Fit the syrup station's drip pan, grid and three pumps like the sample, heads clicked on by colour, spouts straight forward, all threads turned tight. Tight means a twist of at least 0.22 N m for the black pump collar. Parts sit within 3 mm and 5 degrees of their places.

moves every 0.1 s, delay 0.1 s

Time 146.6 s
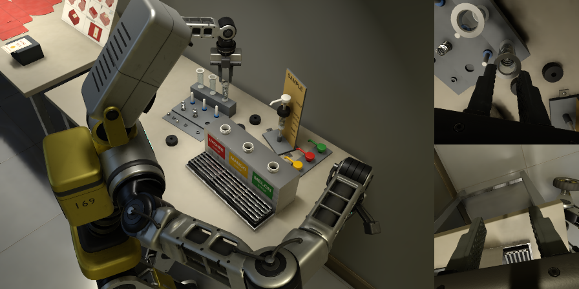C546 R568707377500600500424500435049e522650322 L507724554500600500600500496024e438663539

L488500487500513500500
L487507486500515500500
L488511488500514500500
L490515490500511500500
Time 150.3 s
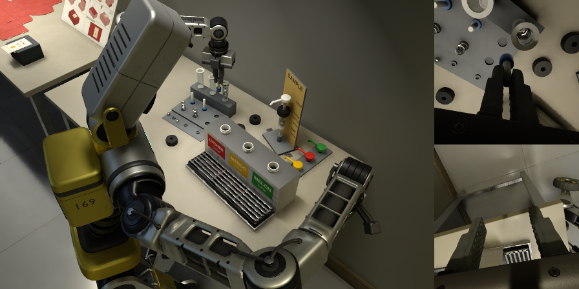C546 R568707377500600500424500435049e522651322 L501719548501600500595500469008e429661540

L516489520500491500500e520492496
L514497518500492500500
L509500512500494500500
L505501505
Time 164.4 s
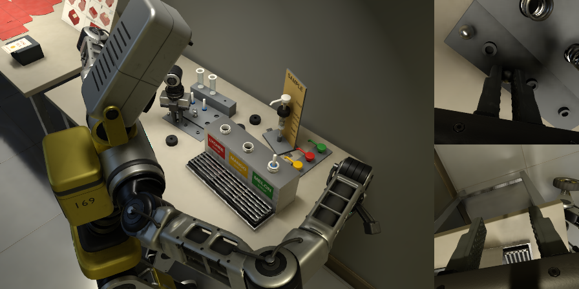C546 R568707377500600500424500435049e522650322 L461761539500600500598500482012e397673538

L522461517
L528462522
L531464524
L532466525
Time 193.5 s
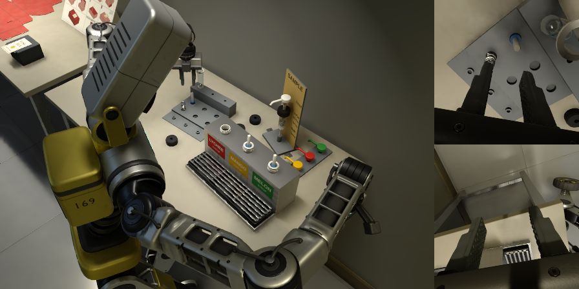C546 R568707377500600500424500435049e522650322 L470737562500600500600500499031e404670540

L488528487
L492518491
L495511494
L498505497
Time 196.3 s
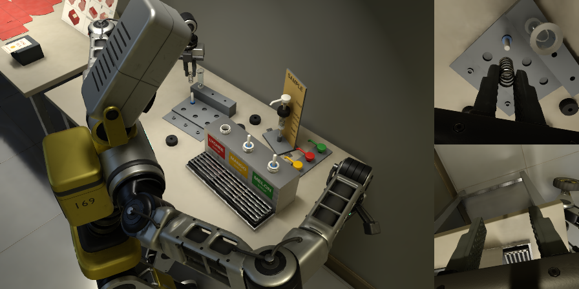C546 R568708377500600500424500435049e522650322 L475725567501600500600499490017e406668540

L520482523500506500500
L515492518500505500500
L510497512
L505499505501501500500
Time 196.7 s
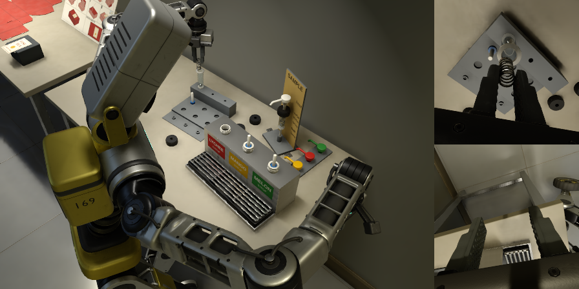C546 R568707377500600500424500435049e522650322 L482717576501600499598499482017e418664541

hold
hold
hold
L499508501
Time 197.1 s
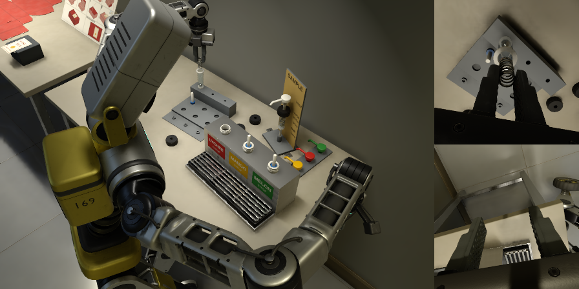C546 R568707377500600500424500435049e522650322 L483717576501600500598499482017e420664541

L499516500500500501497
L499522500500500501497
L500522500500500500497
L500517500500500500497
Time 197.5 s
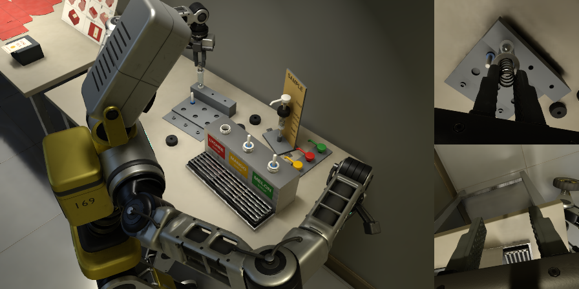C546 R568707377500600500424500435049e522650322 L483724577500600500598500482017e420666541

L500510500500500500497
L501505500500500499497
L500503500500500500509
hold
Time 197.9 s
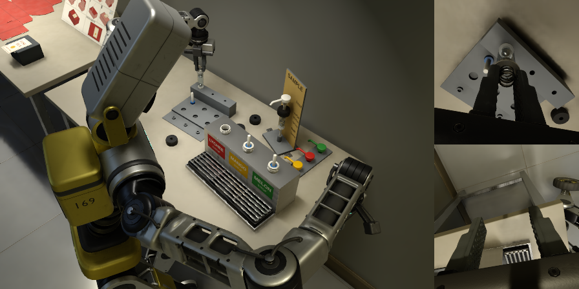C546 R568707377500600500424500435049e522650322 L483728577500600500598500482017e420667541

hold
hold
L500498499
L498492497500502500500
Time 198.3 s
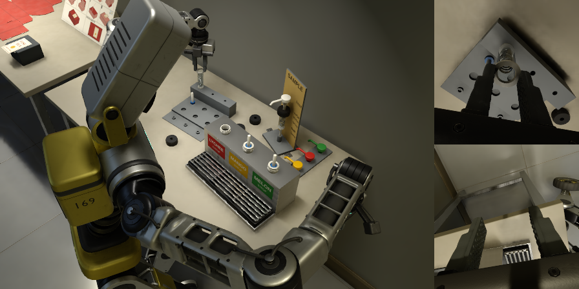C546 R568707377500600500424500435049e522650322 L483728577500600500598500482026e421667541

L494487493500504500500
L486493485500508500497
L481505479500510500500
L483520481500509500500
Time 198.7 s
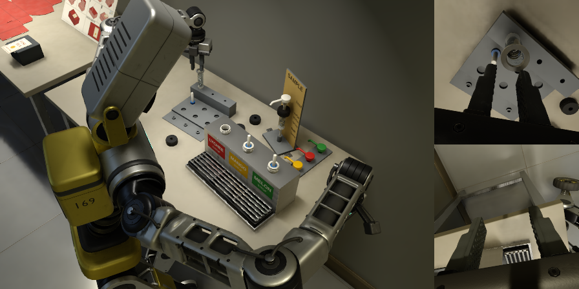C546 R568707377500600500424500435049e522650322 L479725572500600500596500474023e416667541

L490530488500506500500
L495535493499504500500
L497533496
L498525498500501500500
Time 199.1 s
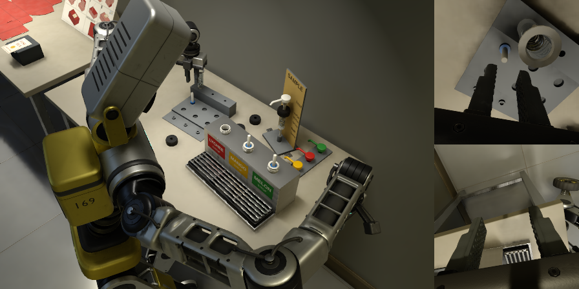C546 R568707377500600500424500435049e522650322 L475738567500600500594500466023e409670541

L499515499
L499507499
hold
hold
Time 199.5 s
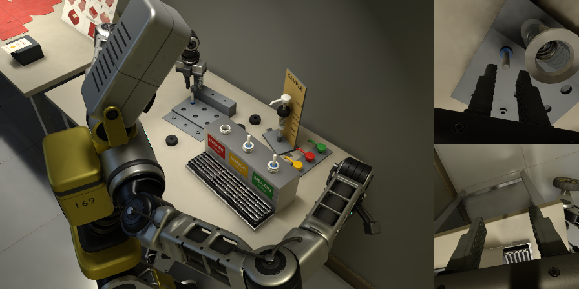C546 R568707377500600500424500435049e522650322 L475744567500600500594500465023e410671541

hold
L501507500e502498501
Re500503499 L501514500500501499500e504498501
L501518500
L500518500
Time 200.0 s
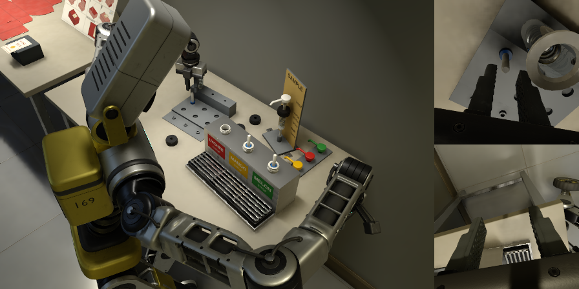C546 R568707377500600500424500435049e522650322 L475747566500600500594500465023e411671541

L499515499
L500510500
hold
L500501500
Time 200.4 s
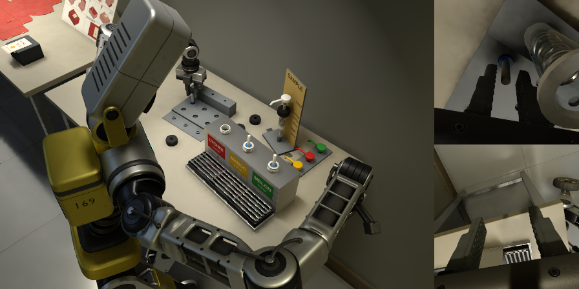C546 R568707377500600500424500435049e522650322 L475753566500600500593500464023e412672541

L500500500
L500500500500500500484
hold
hold
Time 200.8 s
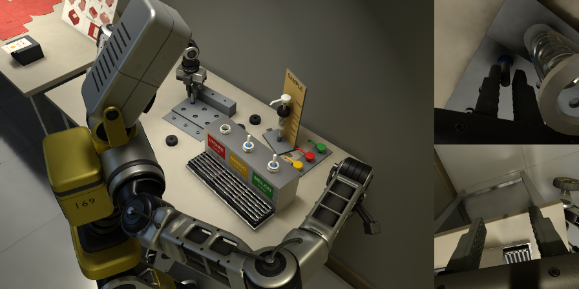C546 R568707377500600500424500435049e522650322 L475753566500600500593500464009e412672541

hold
L500494500
L500483500500500500497
L501468501500499500504
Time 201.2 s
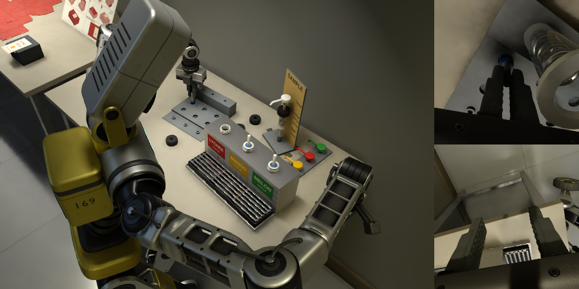C546 R568707377500600500424500435049e522650322 L475751566500600500593500464009e412672541

L502454502
L503446503500498500500
L503445504
L504450505499497501500
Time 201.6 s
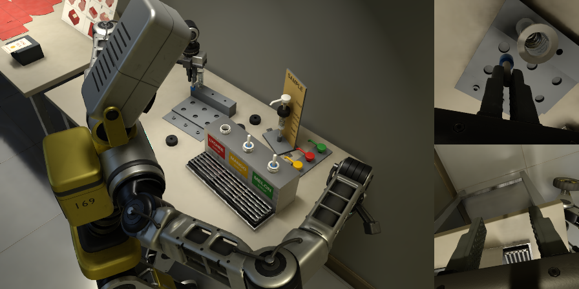C546 R568707377500600500424500435049e522650322 L476732567501600500594499466009e409669541

L506458506499497501500
L510470511500495500500
L515483518501491500500e521490501
L516493519500490500500e525489501
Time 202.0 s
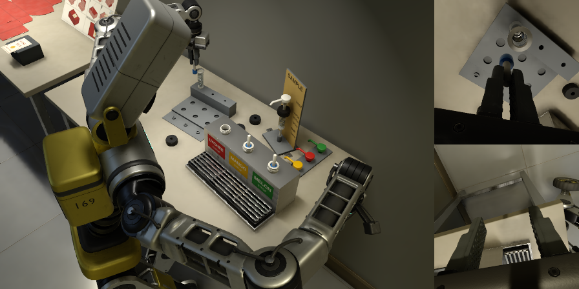C546 R568707377500600500424500435049e522650322 L479716571501600500596499472009e412666541

L513498514500493500500e519493500
L507500508501496500500e510499500
hold
hold
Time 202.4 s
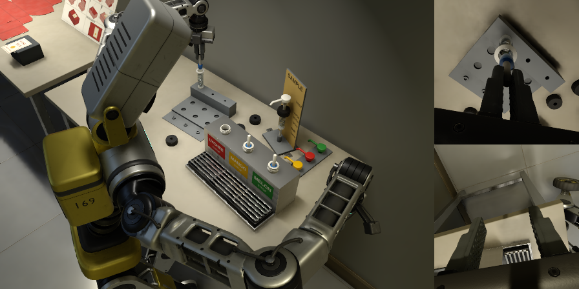C546 R568707377500600500424500435049e522650322 L483715576500600500598500481009e420663541

hold
L500506500
L499512500
L499516500
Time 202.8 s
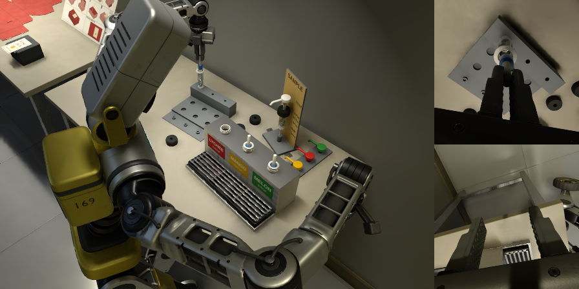C546 R568707377500600500424500435049e522650322 L483716576500600500598500481009e420664541

L500516500
L500513500
L500512500
hold
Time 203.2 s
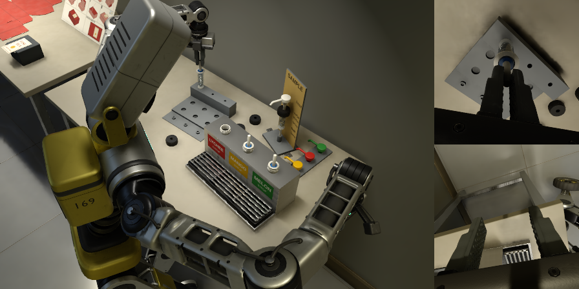C546 R568707377500600500424500435049e522650322 L483721576500600500598500481009e420665541

L500505500
L500503500499500500500
hold
hold
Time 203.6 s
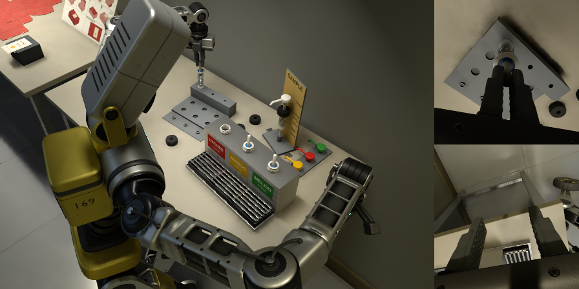C546 R568707377500600500424500435049e522650322 L483722576500600500598500482009e420666541

L500503500500500500540
L500503500500500500540
L500502500500500500530
L500500500
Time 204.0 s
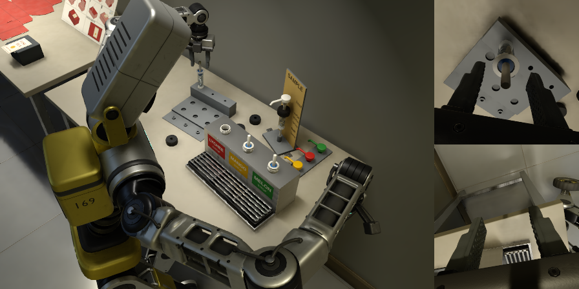C546 R568708377500600500424500435049e522650322 L483723577500600500598500482049e420666541

L500501500
L501508500
L501515500
L500516500
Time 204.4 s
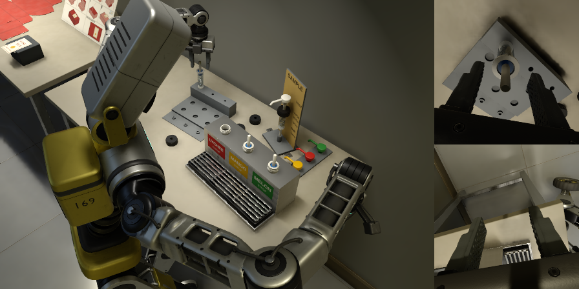C546 R568707377500600500424500435049e522650322 L483725576500600500598500482050e420666541

L500512500
L500506500
L500503500
hold
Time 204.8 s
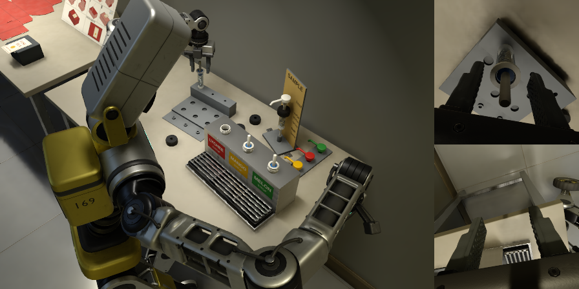C546 R568707377500600500424500435049e522650322 L483730577500600500598500482050e420668541

hold
L500499500500500500480
hold
hold
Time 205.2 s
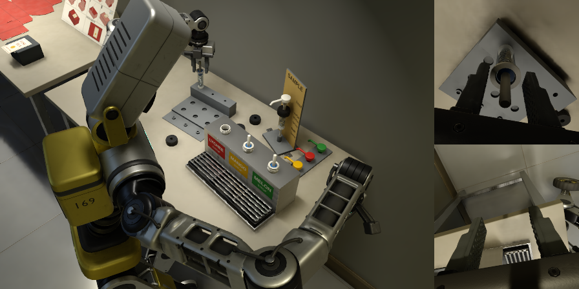C546 R568707377500600500424500435049e522650322 L483730576500600500598500482033e420668541

L500500500500500500496
L500498500
L500489500
L500477500
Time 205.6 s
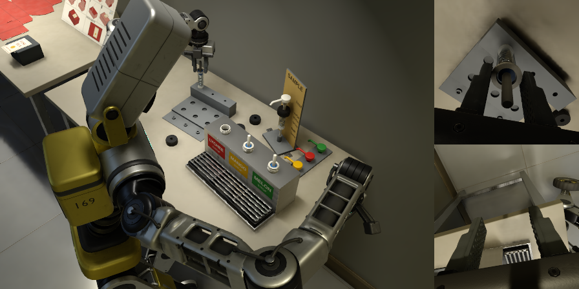C546 R568707377500600500424500435049e522650322 L483729576500600500598500482033e420668541

L500462499
L501452497500499500500e501485499
L504450487500495500500
L507456474500491500500
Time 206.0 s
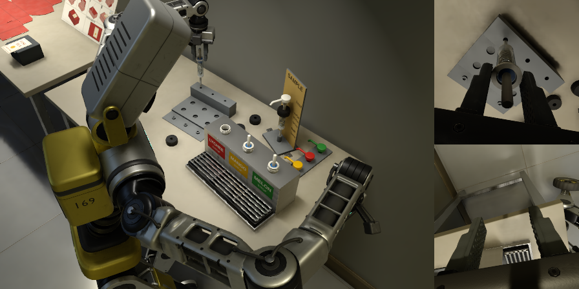C546 R568707377500600500424500435049e522650322 L484712575501600500599499483033e420664541

L510468461500487501500
L512478453499484500500
L514483449499483500500
L514485448499482500500e505490498
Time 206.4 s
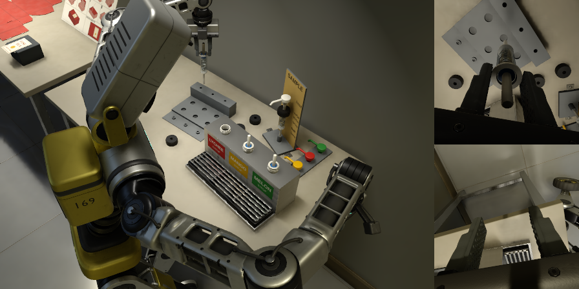C546 R568707377500600500424500435049e522650322 L488700558501600500600499503033e419660541

L514485448500482500500
L514485448499482500500
L514485448499482500500
L514485448499482500500
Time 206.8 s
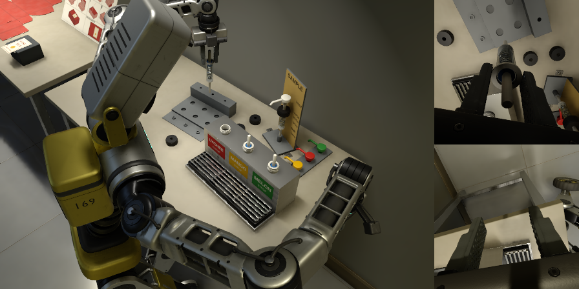C546 R568707377500600500424500435049e522650322 L494693536500600500596500529033e423656540

L514485448500482500500
L514485448500482500500e524481492
L514485448499481500500e525480490
L514485448499481500500e527480487
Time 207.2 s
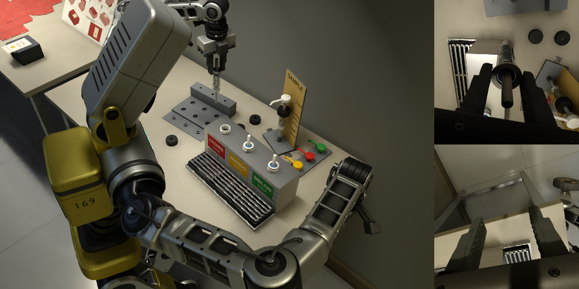C546 R568707377500600500424500435049e522650322 L500687514500600501585499553033e432650537

L514488450499482500500e528481485
L513494453500484500500
L510510463500487499500
L506527476499491500500
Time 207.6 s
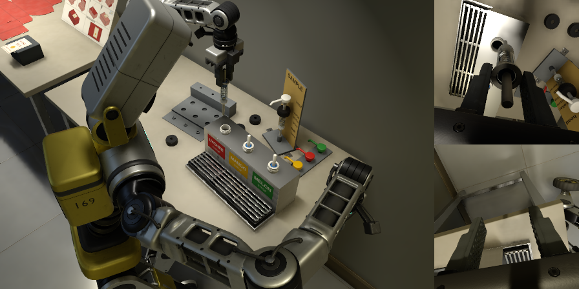C546 R568707377500600500424500435049e522650322 L506683493500600501570499572033e444642531

L503536489
L501535497500499500500
L500526500e500508503
L500516500e499503502
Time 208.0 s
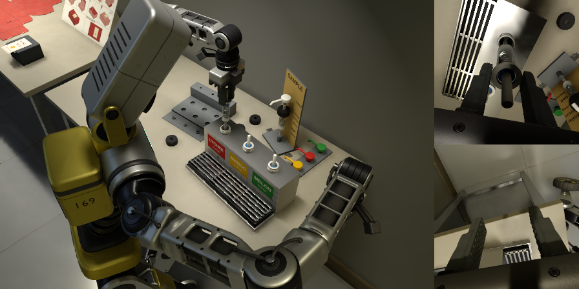C546 R568707377500600500424500435049e522650322 L507697489500600500565500576033e449646531

L500507500
hold
hold
hold
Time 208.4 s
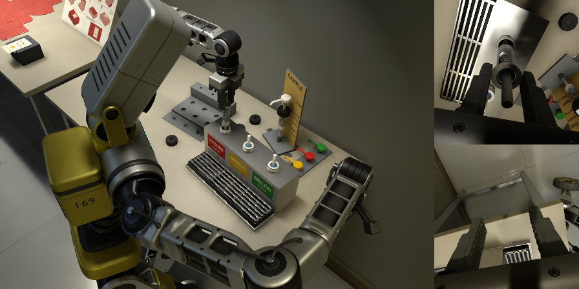C546 R568707377500600500424500435049e522650322 L507700489500600500565500576033e449647532

L499505501
L499512501499499500500
L499519501
L500523501
L500531500
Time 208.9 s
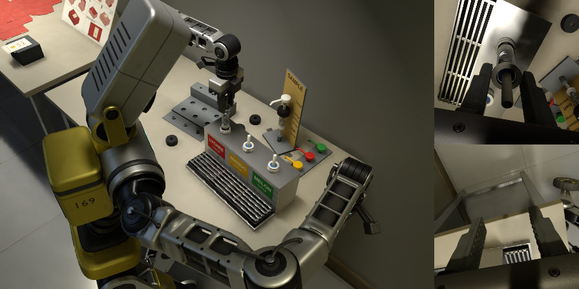C546 R568707377500600500424500435049e522650322 L506705489500600500565500576033e448649532

L500537500
L500535500e504512501
L500527500e504509500
L500518500e503506500
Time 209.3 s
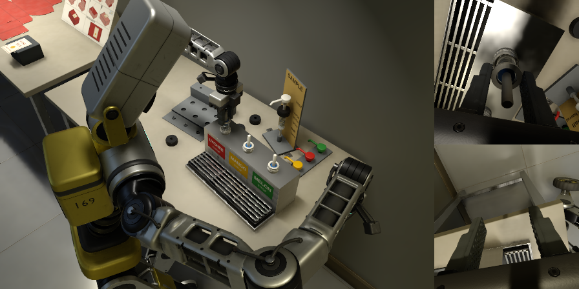C546 R568708377500600500424500435049e522650322 L507719489500600499565501576033e450655533

L500511500
L500505500
L500502500
hold
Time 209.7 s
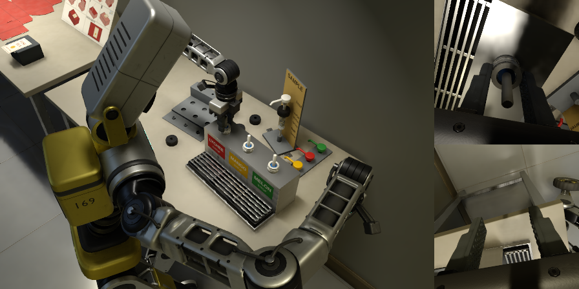C546 R568707377500600500424500435049e522650322 L506724489500600500565500576033e451657534

hold
L500500500500500500513
hold
hold
hold
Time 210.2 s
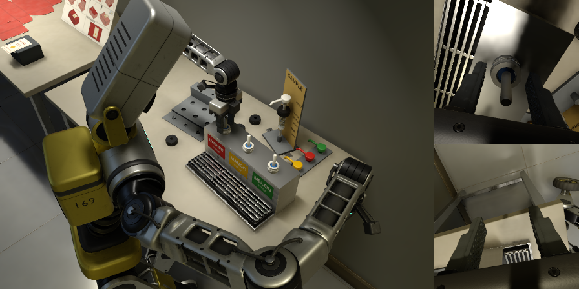C546 R568707377500600500424500435049e522650322 L506724489500600500565500576046e451657534

L500498501
L497491502
L493484503500497500518
L481488508500492500500
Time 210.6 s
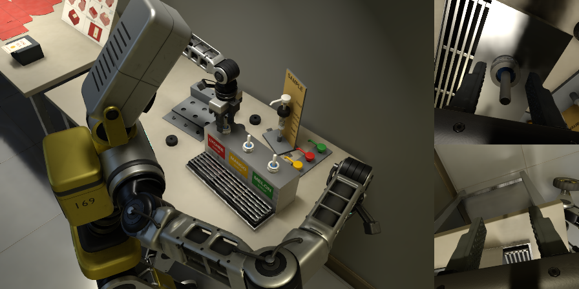C546 R568707377500600500424500435049e522650322 L506723490500600500565500576046e450656534

L469499514500488500500
L461512519500485500500
L458522520500483500500
L457528520500482500500
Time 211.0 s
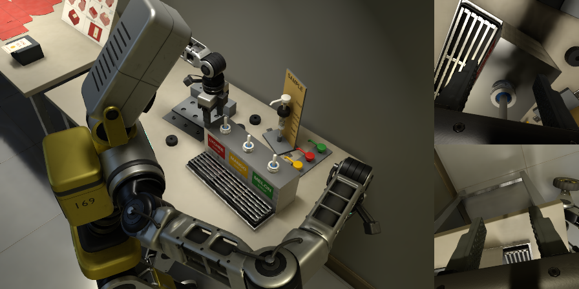C546 R568707377500600500424500435049e522650322 L495722495501600500552500586064e437657538

L459532519500483501500
L461534518500484501500
L462536517500485500500
L463536517500485500500
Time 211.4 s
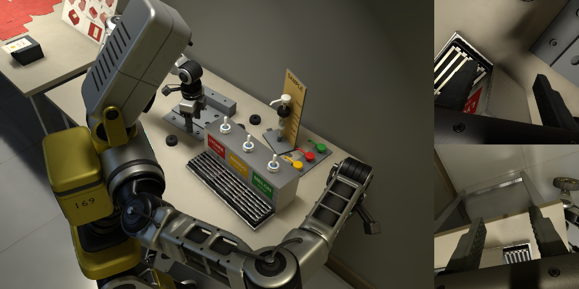C546 R568707377500600500424500435049e522650322 L477735503500600500529500596064e417666541

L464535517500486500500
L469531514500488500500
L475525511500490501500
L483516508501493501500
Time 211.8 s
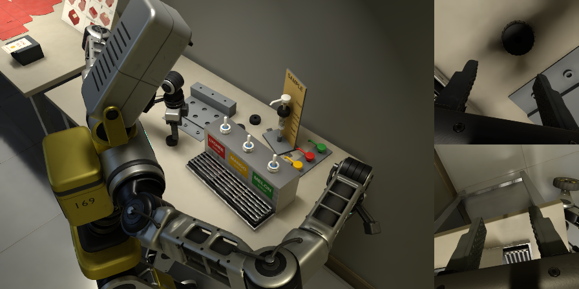C546 R568707377500600500424500435049e522650322 L462750510501600499508501600064e399672538

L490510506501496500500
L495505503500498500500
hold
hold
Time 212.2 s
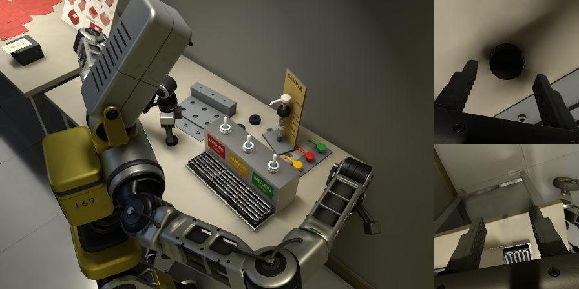C546 R568707377500600500424500435049e522650322 L457755512500600500501500600064e394673537

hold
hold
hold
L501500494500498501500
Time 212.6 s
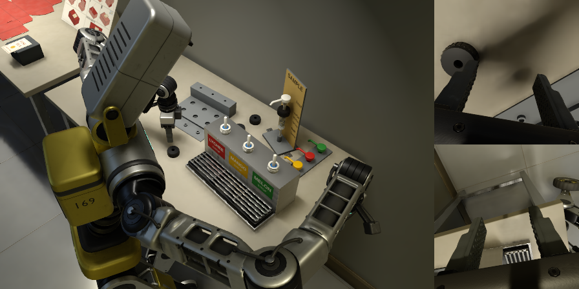C546 R568707377500600500424500435049e522650322 L457755512500600500501500600064e394673537

L503500487500496503500
L504499479499493505500
L504499474499491507500
L503500476500492507500
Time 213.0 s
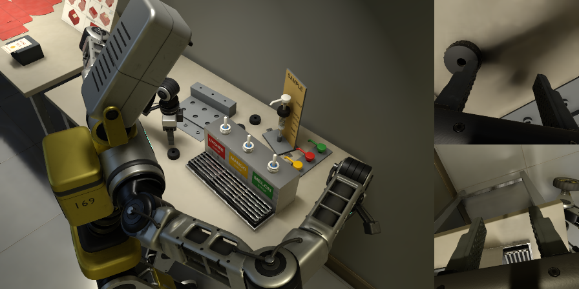C546 R568707377500600500424500435049e522650322 L458755507496600499495501600064e401673539

L503500480500493505500
L502499486500495503500
L502499492500497502500
L501500496
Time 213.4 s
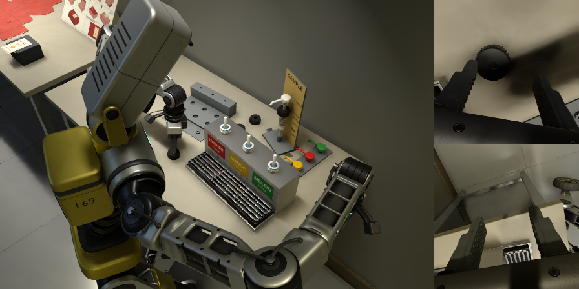C546 R568707377500600500424500435049e522650322 L459755499489599499485500599064e413673541

hold
hold
hold
L500500499499497500500
